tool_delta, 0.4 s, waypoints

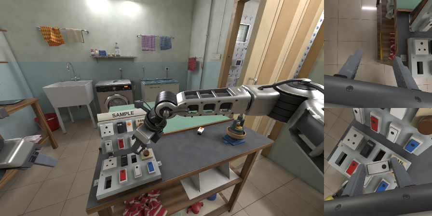R -87 285 324, -47 85 23, 43 0 90, 49. L -342 258 214, -7 85 52, 99 0 13, 59. Base. Camera 408, 0 39 92, 100 0 0

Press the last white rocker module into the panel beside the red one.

R532420516533501448490 L500500500 B500500500
